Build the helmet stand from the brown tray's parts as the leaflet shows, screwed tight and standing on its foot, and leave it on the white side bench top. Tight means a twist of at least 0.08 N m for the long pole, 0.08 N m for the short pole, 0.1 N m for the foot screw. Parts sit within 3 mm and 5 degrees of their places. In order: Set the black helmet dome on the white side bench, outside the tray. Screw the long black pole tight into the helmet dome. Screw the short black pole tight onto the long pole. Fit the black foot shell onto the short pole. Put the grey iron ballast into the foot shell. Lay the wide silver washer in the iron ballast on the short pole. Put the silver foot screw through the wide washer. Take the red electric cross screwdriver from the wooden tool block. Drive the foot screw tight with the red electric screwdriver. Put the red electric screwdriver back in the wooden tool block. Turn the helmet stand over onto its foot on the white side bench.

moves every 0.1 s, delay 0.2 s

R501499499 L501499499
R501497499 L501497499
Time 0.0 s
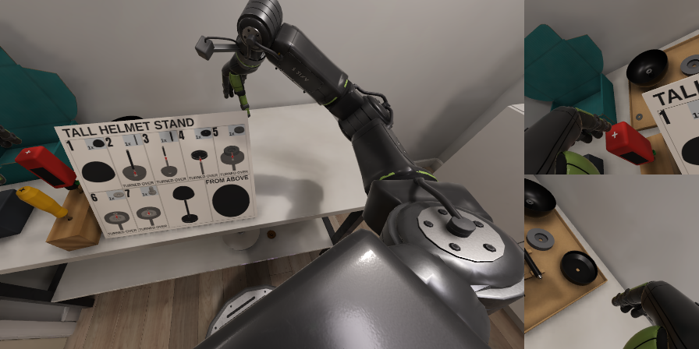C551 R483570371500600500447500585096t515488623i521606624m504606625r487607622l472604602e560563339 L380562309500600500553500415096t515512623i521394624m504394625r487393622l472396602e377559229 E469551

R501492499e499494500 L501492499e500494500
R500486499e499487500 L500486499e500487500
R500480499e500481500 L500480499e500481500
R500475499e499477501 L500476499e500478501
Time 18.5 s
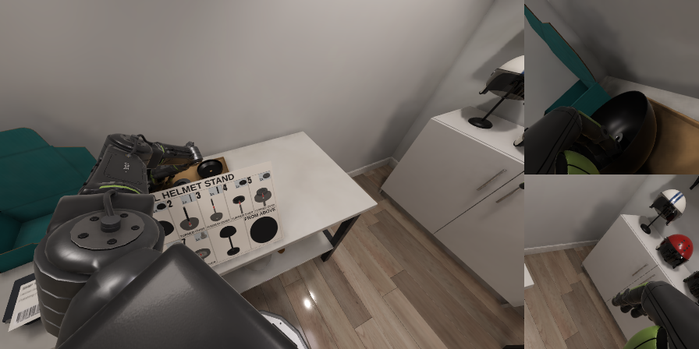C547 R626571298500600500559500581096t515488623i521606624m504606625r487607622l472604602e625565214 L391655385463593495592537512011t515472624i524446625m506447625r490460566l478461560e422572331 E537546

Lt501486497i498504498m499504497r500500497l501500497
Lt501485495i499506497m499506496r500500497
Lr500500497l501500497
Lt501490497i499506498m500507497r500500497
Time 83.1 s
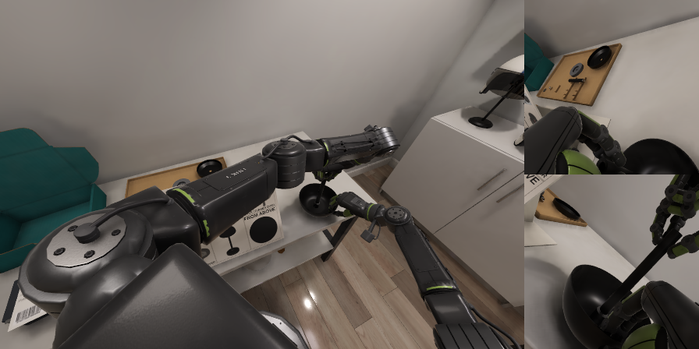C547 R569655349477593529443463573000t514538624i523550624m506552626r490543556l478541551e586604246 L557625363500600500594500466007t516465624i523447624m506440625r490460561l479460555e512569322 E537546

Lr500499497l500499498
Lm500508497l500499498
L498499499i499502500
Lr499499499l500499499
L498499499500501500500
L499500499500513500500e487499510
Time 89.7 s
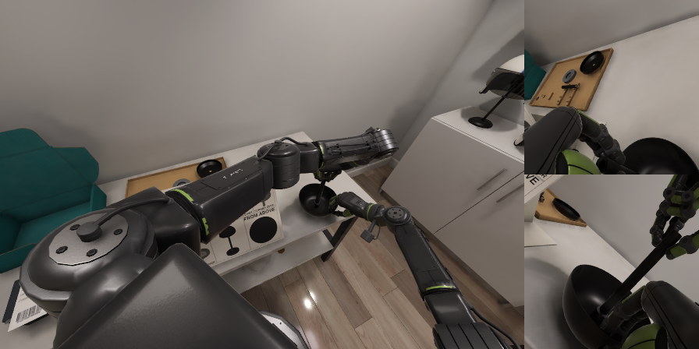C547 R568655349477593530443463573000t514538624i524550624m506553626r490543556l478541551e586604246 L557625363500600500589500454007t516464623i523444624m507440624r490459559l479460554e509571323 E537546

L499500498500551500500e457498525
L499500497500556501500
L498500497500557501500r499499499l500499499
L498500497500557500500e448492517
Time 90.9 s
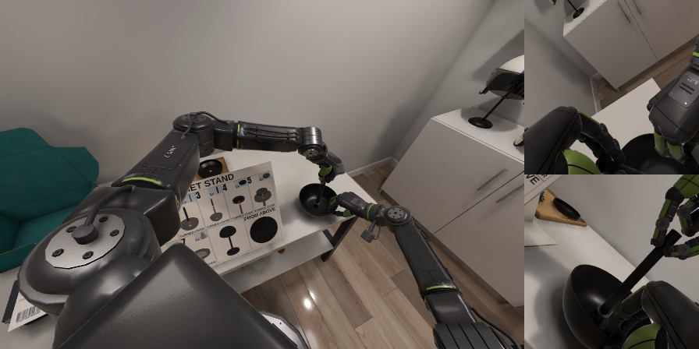C547 R569655349477593529443463573000t514538624i524550624m506552626r490543556l478541551e586604246 L557625362500600500410500455007t516463623i523444624m506440625r490457556l478458551e461566343 E537546

L499500500500536499500
L499500500500537499500
L500499500500540500500e529516495
L500499500500543500500
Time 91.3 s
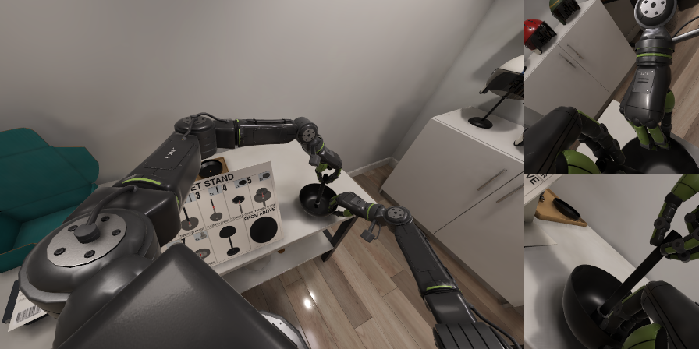C547 R569655349477593529443463573000t514538624i524550624m506552626r490543556l478541551e586604246 L557625362500600500400500507007t516464623i523444624m506440625r490457556l478458551e461567343 E537546

L500500499500542500500
L499500499500538500500
L499499499501536501500m500507497
L499499499501526500500t499496499i500501500m500504499
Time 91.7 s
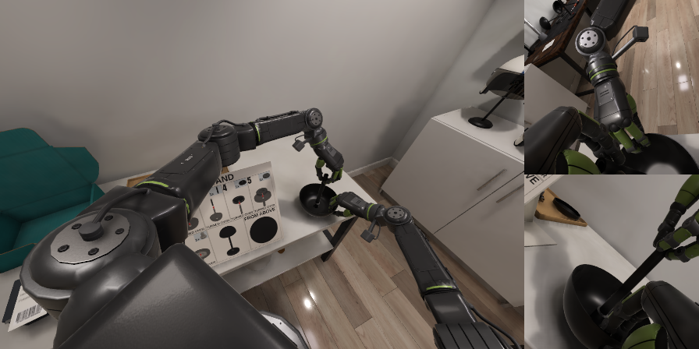C547 R569655349477593529443463573000t515538624i524550624m506552626r490543556l478541551e586604246 L557625362500600500422500562007t515464624i523445624m506439625r490457556l478458551e475571340 E537546

L500499498500512500500t500501500i500499500m500500501
Lt500502500i500497500m500498500
Lt500504500i500496500m500496500
L499499499501491501500
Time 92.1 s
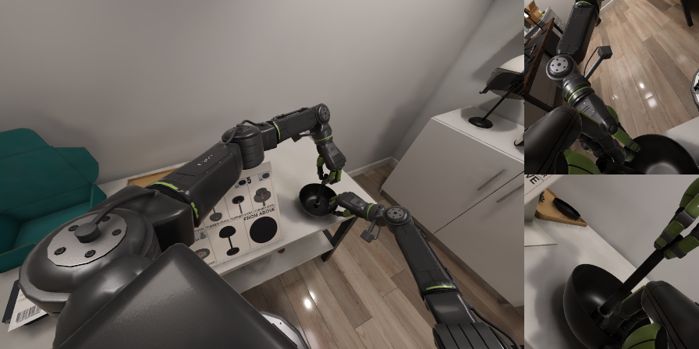C547 R569655349477593529443463573000t514538624i524550624m506552626r490543556l478541551e586604246 L556625362501600499444501583009t515465624i523444624m506438625r490457556l478458551e490569336 E537546

L500499498501477501500i500498500
L499499497500468500500m500501500
L499498497499464499500
L500498497499460499500e458503506
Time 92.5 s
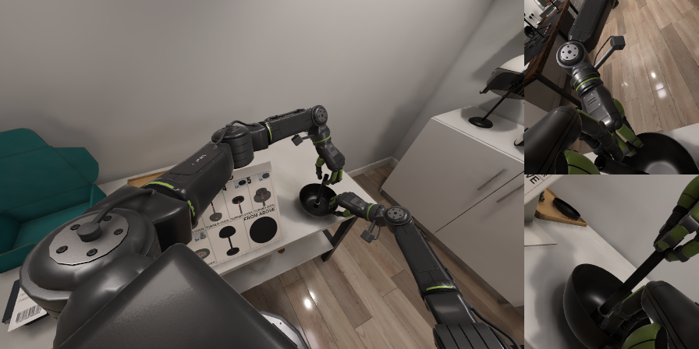C547 R569655349477593529443463573000t514538624i524550624m506552626r490543556l478541551e586604245 L556626362499600501428499569016t515468624i523440624m506435625r490457556l478458551e483571338 E537546

L500498497500457499500
L500499497500458499500
L501499497500461499500
L501499498499463500500
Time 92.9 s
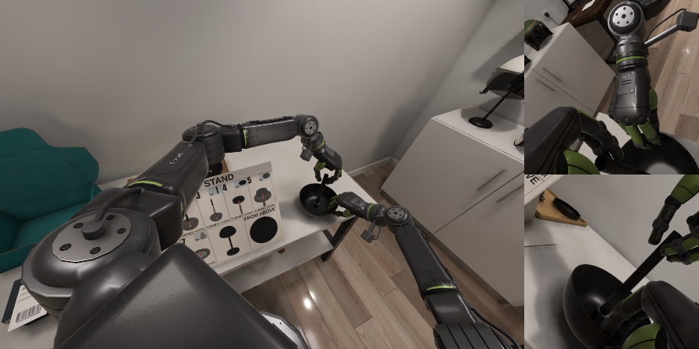C547 R569655349477593529443463573000t514538624i524550624m506552626r490543556l478541551e586604245 L556625362500600501401500516016t515468624i523440624m506436625r490457556l478458551e465572341 E537546

L501498498499462500500
L501499498500461500500
L501499498500460500500
L501499499500456500500
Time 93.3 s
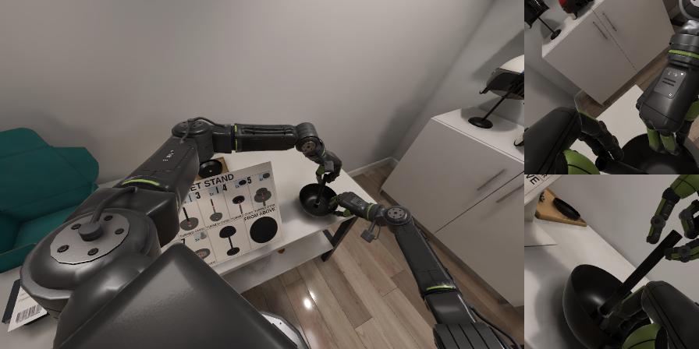C547 R569655349477593529443463573000t514538624i524550624m506552626r490543556l478541551e586604246 L557625362500600500408500461016t515468624i523439624m506436625r490457556l478458551e459570342 E537546

L502499500500450500500
L502498501500445500500e540508494
L501498501500443500500
L501498500501443501500
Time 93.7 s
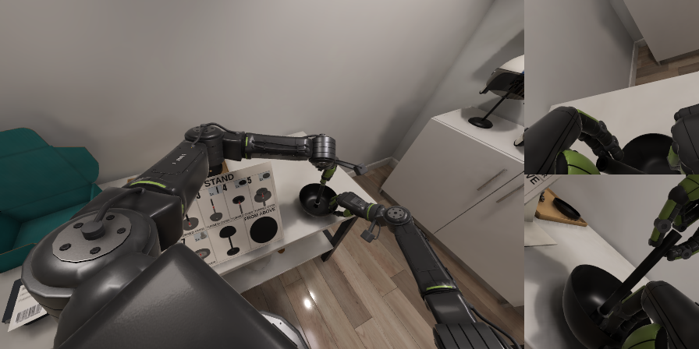C547 R569655349477593529443463573000t514538624i523550624m506552626r490543556l478541551e586604246 L557625362501600499453500412016t515468624i523439624m506436625r490457556l478458551e466573341 E537546

L500499500500444501500t500501500r500501501l500500501e556506482
L500499500500443501500m500499500
L499498500500443501500t500498500i501499501m501503500r500502508l501502507
L499499499500449501500t500501500i501500501m501505500r500502510l501503508
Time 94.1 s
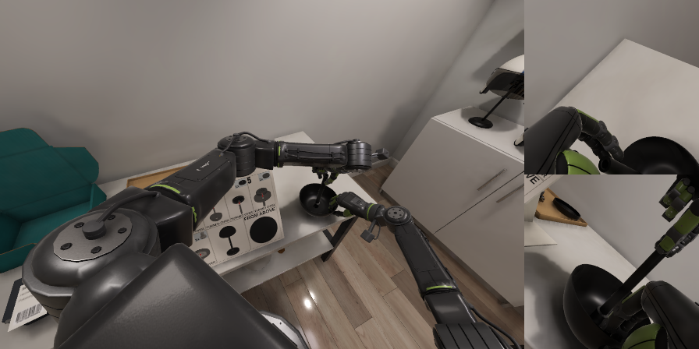C547 R569655349477593529443463573000t514538624i524550624m506552626r490543556l478541551e586604246 L557625363501600500534500406016t515469624i523440624m506436625r490458556l478458551e485576336 E537546

L499499499500459500500i500501501e541488478
L498499499500464500500t500501500i500503500m500503500r500500503
L498498499500474500500t500497500i499500500
L498499498500488500500t501491498i499502499m499503498r500500498l500499499
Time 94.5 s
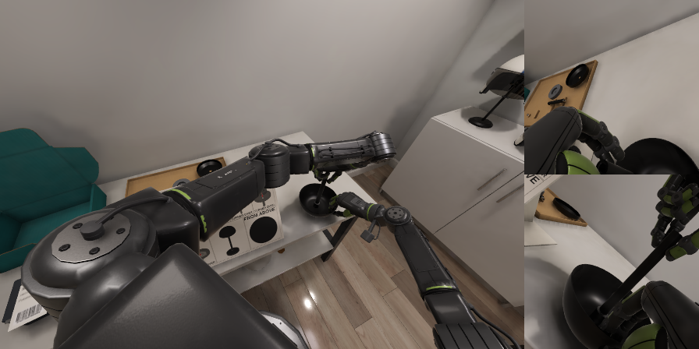C547 R569655349477593529443463573000t514538624i524550624m506552626r490543556l478541551e586604246 L557625363501600500587500450015t515470624i524440625m507441625r490460566l479461559e505575326 E537546

Lt501486496i499504498m499505497r500500497l501500497
L498498499500500500500t501487496m500506497r500500497l501499497
Lt501489497i500503499m500507497r500500497
Lt500491497r500500497l501499498
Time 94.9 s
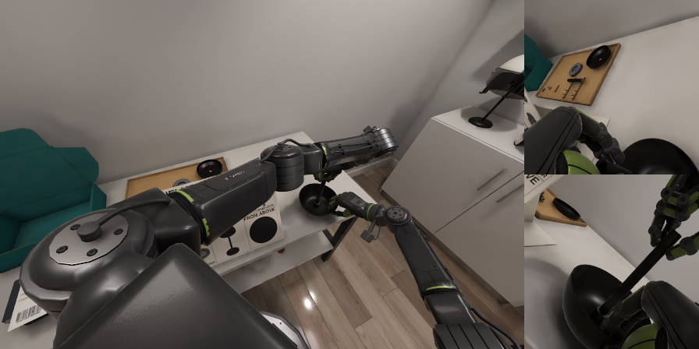C547 R569655349477593530443463573000t514538624i524550624m506552626r490543556l478541551e586604246 L557626363500600500594500466009t515466623i523443624m506441625r490460564l479461557e512572322 E537546

L499498499500510500500m499508497r500500497l500500498e492499508
L499499498500524500500t500490497r500500497l500500498
L498499498500533500500r500499497l500500498
L498499498500541500500
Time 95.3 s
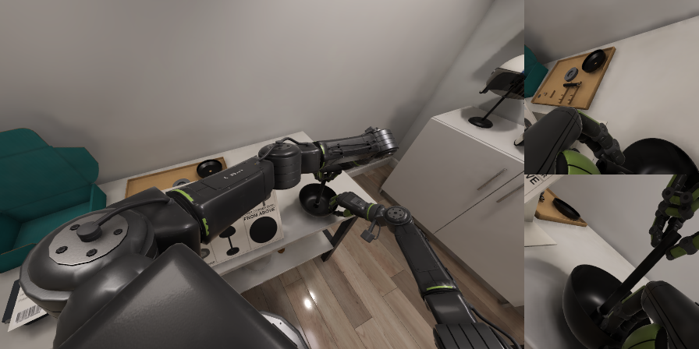C547 R568655349477593530443463573000t514538624i524550624m506552626r490543556l478541551e586604246 L557625363500600500590500456008t516465623i523445623m506441625r490460560l479460554e510571323 E537546

L499499498500549500500t498490497i500501500r500499498l500499498e458500524
L499500497500554500500
L499500497499557500500
L498500497499557500500t496491497i500502500r500499499l500499499e450493518
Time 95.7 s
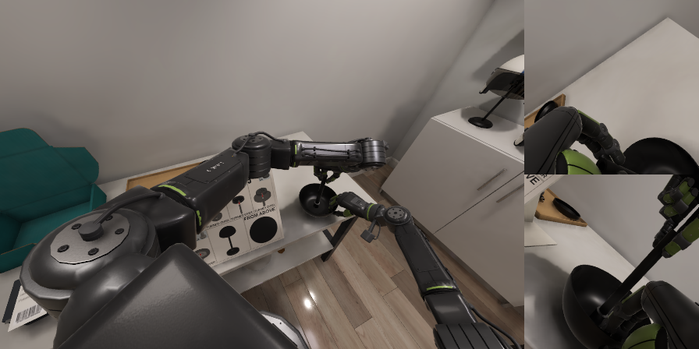C547 R569655349477593529443463573000t514538624i524550624m506552626r490543556l478541551e586604246 L557625363500600500546500411007t518465623i523445623m506442625r490459557l478459552e494574333 E537546

L498500498500556500500
L498500498500556500500
L498500498500556500500e460493506
L498500499500551499500t494491497i499501499r499499499e470487505
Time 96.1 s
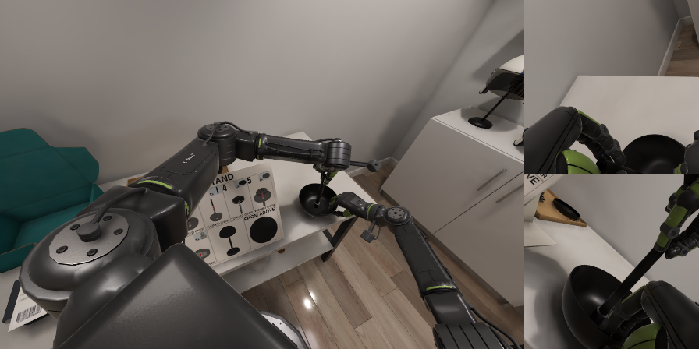C547 R569655349477593529443463573000t514538624i524550624m506552626r490543556l478541551e586604246 L557625362500600500465500406006t518465623i523445624m506442625r490458556l478458551e474571341 E537546

L498500500499544499500
L499500500499538499500
L499500501500536499500
L499500502500535500500
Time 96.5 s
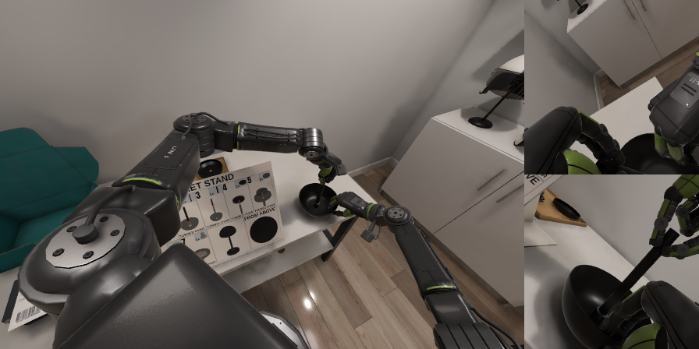C547 R569654349477593530443463573000t514538624i524550624m506552626r490543556l478541551e586604246 L557625362499600500412499453006t517465623i523445623m506441625r490457556l478458551e461566343 E537546

L499500502500535500500
L499500501500536500500
L499499501500539500500t494492497
L500499501500542500500e536516493
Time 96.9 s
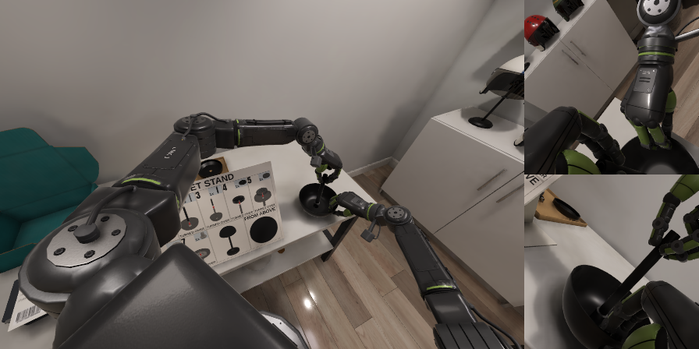C547 R569654349477593530443463573000t514538624i524550624m506552626r490543556l478541551e586604246 L557625362500600501400500503006t516464623i523445623m506441625r489457556l478458551e461567343 E537546

L500500500499541500500
L499500500499539500500
L499499500500536501500
L499499500500530501500t497495499m500506498
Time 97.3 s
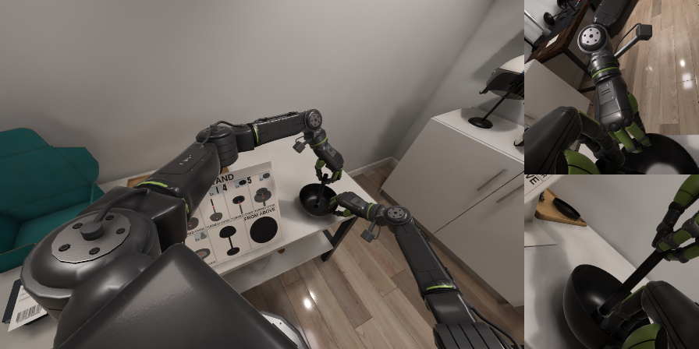C547 R569655349477593529443463573000t514538624i524550624m506552626r490543556l478541551e586604246 L557625362500600500419500559007t515464623i523445623m506440625r489457556l478458551e474572340 E537546

L500499499500517501500t500499500i500501500m500501500
Lt500502500i500498500m500498500
Lt500504500i500496500m500496500
L498499498501494500500i500496500
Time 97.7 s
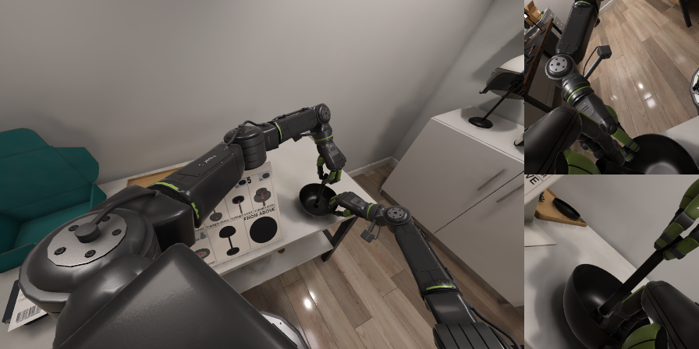C547 R569655349477593529443463573000t514538624i524551624m506553626r490543556l478541551e586604246 L556625362500600500445501583008t515465624i523445623m506439626r489457556l478458551e491569336 E537546

L499499498500481500500t500502500
L499499497500470500500
L500499497500466499500i500499500e456506510
L500499497500461499500m500501499
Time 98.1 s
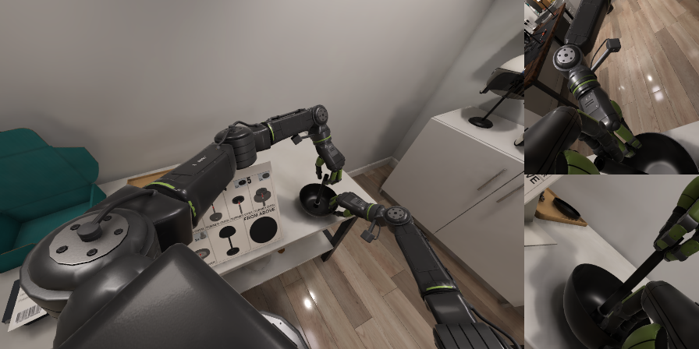C547 R569655349477593529443463573000t514538624i524550624m506552626r490543556l478541551e586604245 L556626362499600500431500572016t515469624i523441624m506435626r489457556l478458551e485571337 E537546

L500498497499457499500
L501498497499457499500
L501499498500459499500i500501500
L501499498500461499500
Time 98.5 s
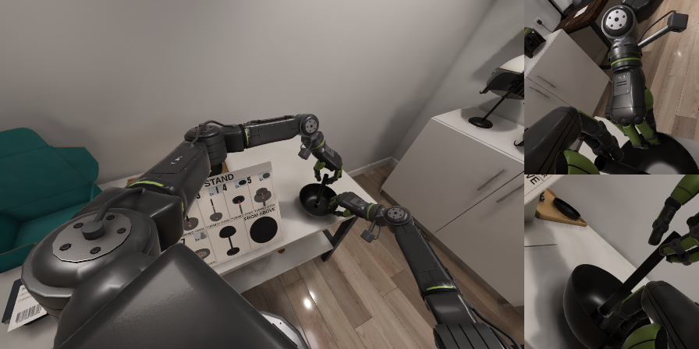C547 R569655349477593529443463573000t514538624i524550624m506552626r490543556l478541551e586604245 L556626362500600500402500522016t515469624i523440624m506436625r489457556l478458551e466572341 E537546

L501498497499462500500
L501498498499462500500
L501499499500461500500
L501499499500457500500
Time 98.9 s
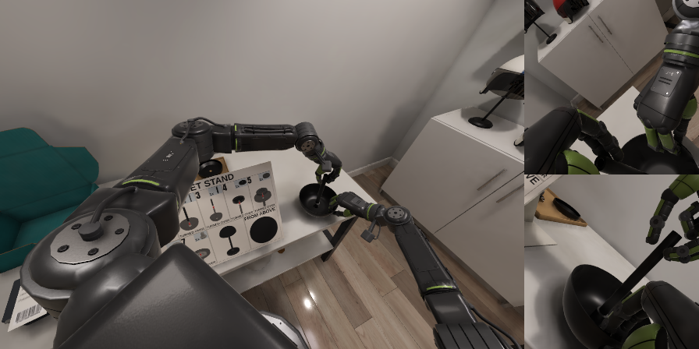C547 R569655349477593529443463573000t514538624i524550624m506552626r490543556l478541551e586604246 L557625362500600500406500465016t515469624i523440624m506436625r489457556l478458551e459570342 E537546

L501499500500451500500
L501499501501446500500
L502499500501444500500i499501500
L502498500500443501500e552508487
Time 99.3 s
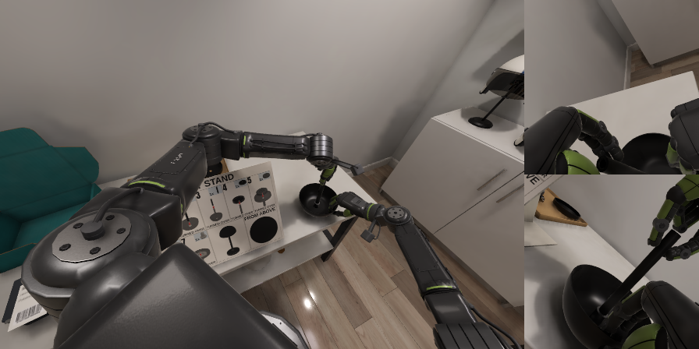C547 R569655349477593529443463573000t514538624i524550624m506552626r490543556l478541551e586604246 L557625362501600499448500415016t515469624i523440624m506436625r489457556l478458551e465572341 E537546

L501498500500443501500
L500498500500443501500e555501480
L499499500500443500500i501500500
L499498500500447500500t500502501i502500502m501504501r501503510l501503509
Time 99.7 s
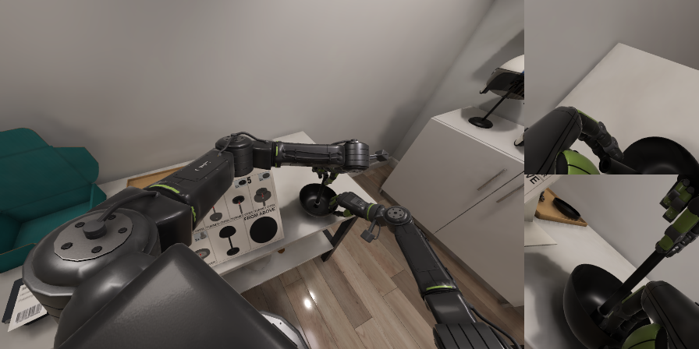C547 R569655349477593529443463573000t514538624i524550624m506552626r490543556l478541551e586604246 L557625363501600500528500404016t515469624i522441624m506436625r489457556l478458551e484576336 E537546

L499499499500456501500
L499498499500462501500i501502501m500505500e540486475
L498498499500471500500t501494499i500502499m500502499
L498498499500484500500t500496500i500501500m500502500
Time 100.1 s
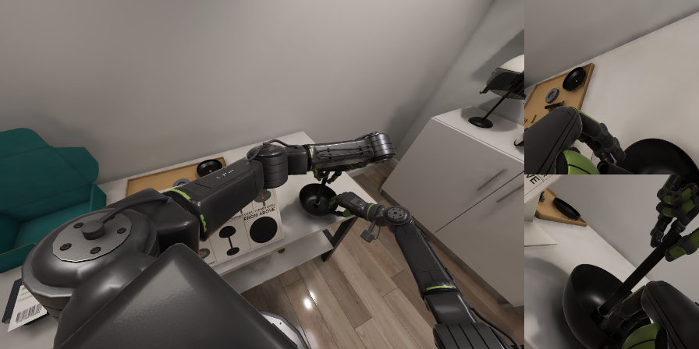C547 R569655349477593529443463573000t514538624i524550624m506552626r490543556l478541551e586604245 L557626363500600500585500447016t515471625i524441626m506439626r490460565l479461559e504575326 E537546

L498499498500495500500t500494500m500501500
Lt500496499i499502500m500503499
Lt501491497i499505498m500505497r500499498l500499498
L499499499500506500500t501491497i499505498m500506497r500500497l501500497e496498504
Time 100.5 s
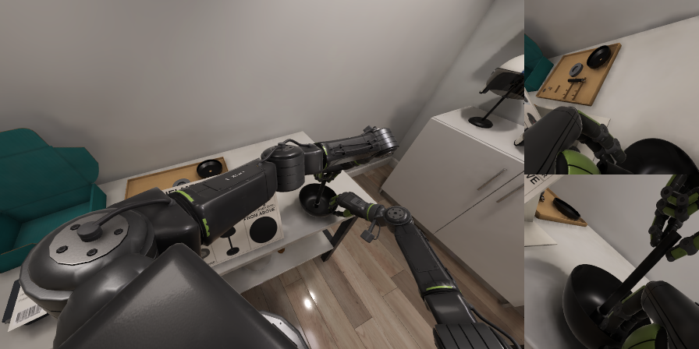C547 R569655349477593529443463573000t514538624i524550624m506552626r490543556l478541551e586604246 L557625363500600500594500466011t515468625i524442626m506441626r490460566l479461560e512572321 E537546

L500499499500520500500l501500497
L499499498500531500500t501490497i499502499m499507497r500500497l501500497
L498499497500538500500t500489496i499503499m499507497r500500497
L498500498500546500500t499489496m499508497l500500498e459502524
